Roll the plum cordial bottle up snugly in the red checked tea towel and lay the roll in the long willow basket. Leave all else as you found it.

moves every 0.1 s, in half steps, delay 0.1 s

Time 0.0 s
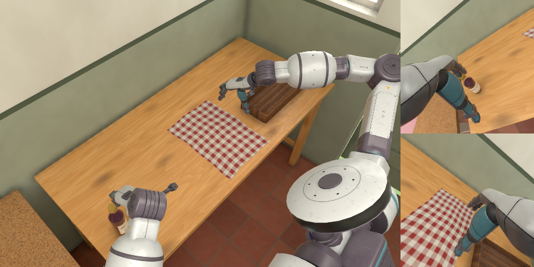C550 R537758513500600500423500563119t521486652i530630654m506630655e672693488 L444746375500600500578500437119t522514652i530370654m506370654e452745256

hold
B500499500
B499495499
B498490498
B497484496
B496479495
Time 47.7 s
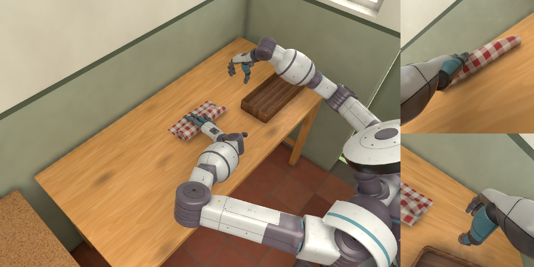C550 R550777582500600500429500570078t521509653i530607655m506607655e668770532 L500813512467589532563546438035t572372591i537322619m506310626e492736379

Rt500488500i500510500m500511500 L445500555e509502528
Rt500488500i500510500m500511500 L445500555t501500501e511504529
Rt501489499i500509500m500510500 L445500555e512508531
Rt501490498i500510498m500510499 L445502555e515506536
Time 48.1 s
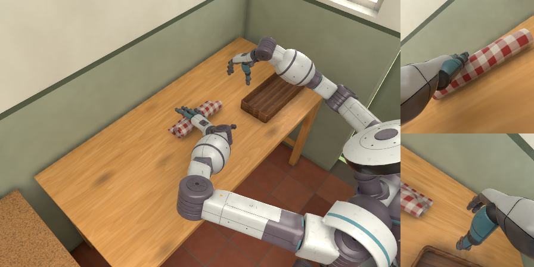C550 R550777582500600500429500570107t521494654i530622655m506622655e668770532 L488812523467589532564546438035t572371591i537322619m506310626e495736385

L445504555t500501501e517504538
Ri500504499m500504500 L445502555t500501501e518510542
L445502555t500501501e519510541
L445500555e522512546
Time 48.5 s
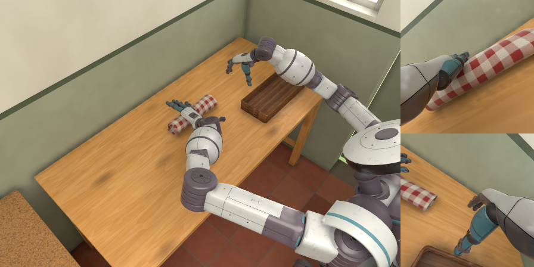C550 R550777582500600500429500570119t522486652i530631653m505630654e668770532 L475812535468589532564545438035t572372592i537322619m506310626e498737394

L446502557e525514546
L448502555e528512549
L456502544
L468498533
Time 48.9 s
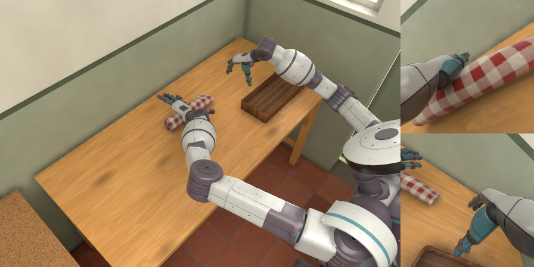C550 R550777583500600500429500570119t522486652i530630653m505630655e668770532 L463812547468589531564545437036t573373592i537322619m506310626e504739404

L477492525t500499500
L482482516
L490468496
R497500497 L494458475t500500499e481468471
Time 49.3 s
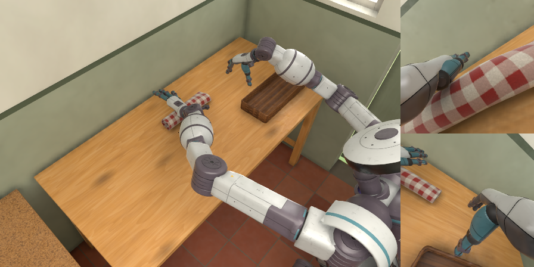C550 R550777583500600500429500570119t522486652i530630653m505630655e668770532 L459810551467589532563546438036t573372592i537322619m506310626e505739406

R483500489 L493460438e462462436
R460502478 L493470408t499500500e450466408
R434504465 L489480390e448472392
R414504454 L487482389e455472391
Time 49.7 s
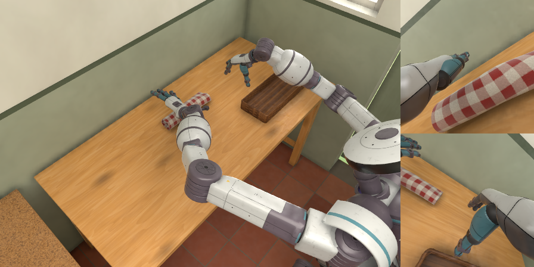C550 R544778580500600500429500570119t522486652i530630653m505630655e661770532 L458802536466588533563547438035t573372592i537322619m506310626e496732388

R405506451 L489482390e462476392
R403506449 L492480390e469474390
R401504447 L492480390e475476390
R402506446 L490478388e480478390
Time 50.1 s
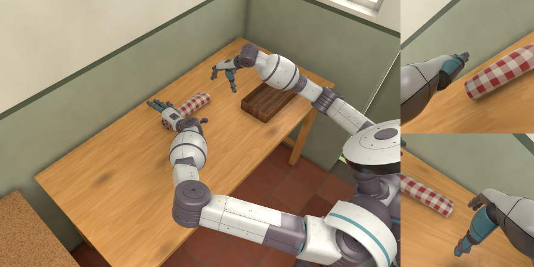C550 R524779569500600500429500570119t522486652i530630653m505630655e644769527 L456797512466588533563547438035t572372592i537322619m506310626e489727364

R403508449 L489482387e486482387
R401504447501498501500 L490480388e492482387
R401506447 L490482391e496492391
R403508449 L490484400e500496398
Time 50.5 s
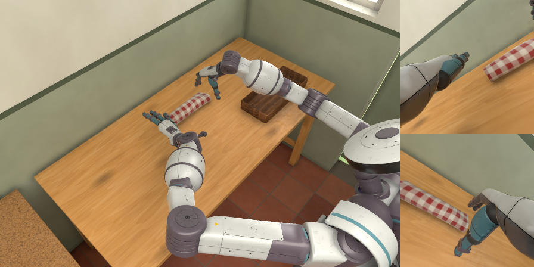C550 R503780557500600500428501570119t522486652i530630653m505630655e625766520 L455793489466588533563547438035t572372592i537322619m506310626e487724340

R405506451e420482460 L491486422e505492419
R411504454e425476457 L496490446e504492446
R431502465e441478463 L499494475
R456508477
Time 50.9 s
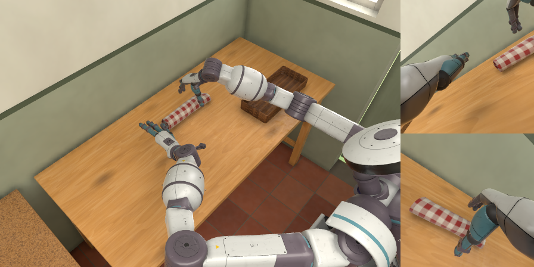C550 R483781546501600500428501570119t522486652i530630653m505630655e609762511 L454790473467588533563547438035t572372592i537322619m506310626e488723327

R479502491
L500500500
hold
hold
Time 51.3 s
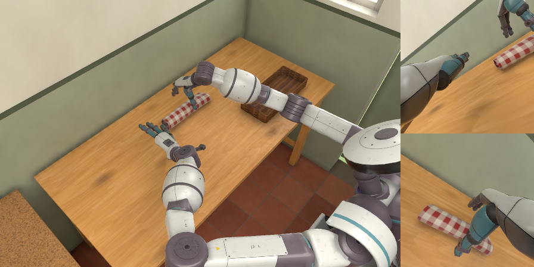C550 R479782544500600500428500570119t522486652i530630653m505630655e607761509 L454790473467589532563546438035t572372592i537322619m506310626e488723327

hold
hold
R496516504500496500500t500509502i500497501m500496500
R496530507500494500500t500512502i500493501m500493500
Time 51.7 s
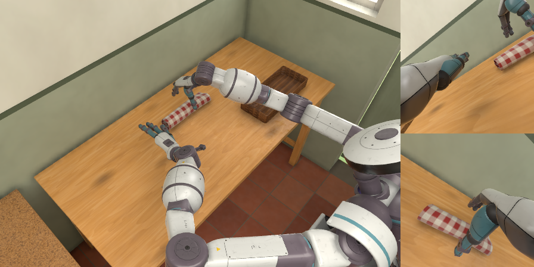C550 R479782544500600500428500569119t522486652i530630653m505630655e607762509 L454790473467589532563546438035t572372592i537322619m506310626e488723327

R495546509499494499500t500514501i500490501m500490500
R496556510500492500500t500512500i500490500m500490500
R497562506t499510500i500491500m500489500
R500560503t499510500i500490500m500489500
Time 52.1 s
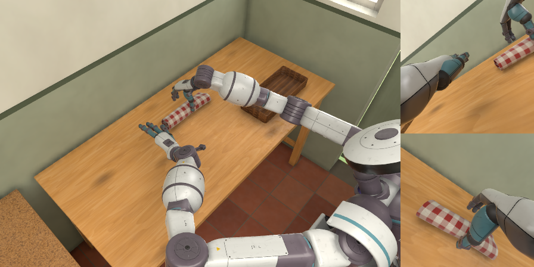C550 R478793546500600500424500565094t522503653i530617655m506618655e608767508 L454790473467589532563546438035t572372592i537322619m506310626e488723327

R500546500t500510500i500490500m500489500
R501534499t500511500i500489500m500490500 L500500500
R500518500t500510500i500489500m500490500
R500506500t500509500i500489500m500489500
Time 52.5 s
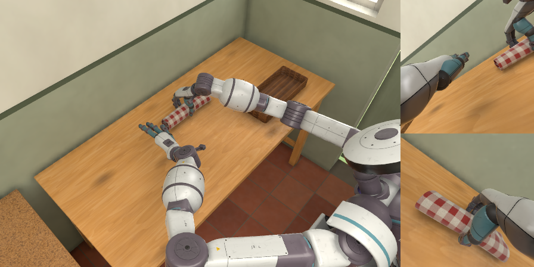C550 R478802546500600500424500565068t521516654i530604655m506604655e609771507 L454790473467589532563546438035t572372592i537322619m506310626e488723327

Rt500508500i500490500m500489500
Rt500508500i500490500m500489500
Rt500497500i500488500m500488500
Rt500504499i500496499m500497499
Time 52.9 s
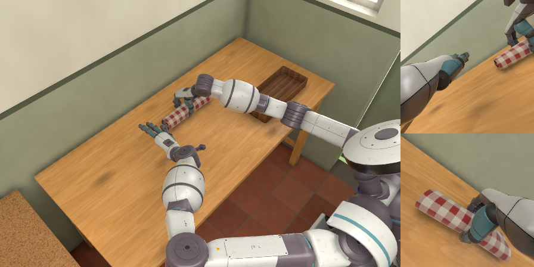C550 R478802546500600500424500565056t521518654i530595655m505595656e609771507 L454790473467589532563546438035t572372592i537322619m506310626e488723327

Rt501519497i500490497m501494497
Rt502532494i500485496m501492496
Rt503533494i500481496m500489497
hold
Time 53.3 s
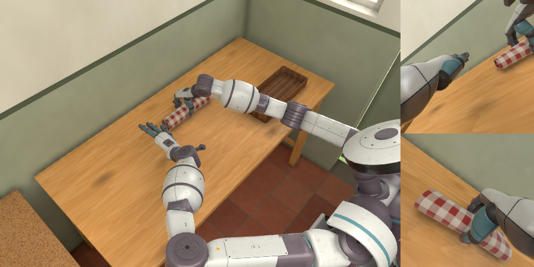C550 R478802546500600500424500565055t521518653i530593654m505594655e609771507 L454790473467589532563546438035t572372592i537322619m506310626e488723327

hold
hold
R500496500
hold
hold
R500496500
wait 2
R500476500
R500450500e496470507
R501420499e492454512
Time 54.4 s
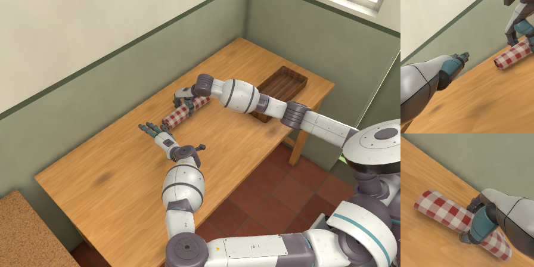C550 R478800546500600500424500565055t521518653i530593654m505594655e608769508 L453790473467589532563546438035t572372592i537322619m506310626e488723327

R506398500
R521392504
R541400512
R571432521
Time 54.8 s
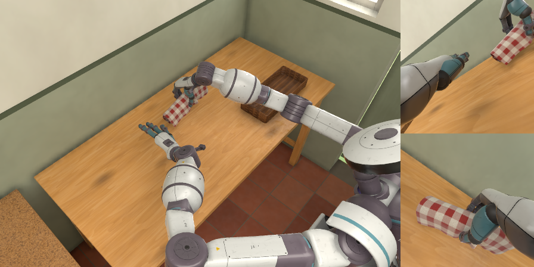C550 R481780547500600501424500565055t521518653i530593655m505593654e610760512 L453790473467589532563546438035t572372592i537322619m506310626e488723327

R594464526e576510548
R605488531499502499500e592522549
R607494533e592524543
R607498530e594526537
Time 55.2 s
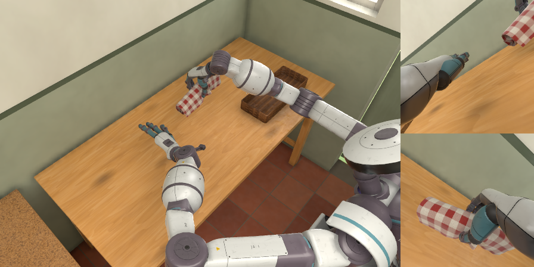C550 R500773553500600501425499566055t521518653i530593655m505593654e628764522 L454790473467589532563546438035t572372592i537322619m506310626e488723327

R608498531e593522533
R608496531496502499500e594518529
R608498531e595516525
R608498531e595512522
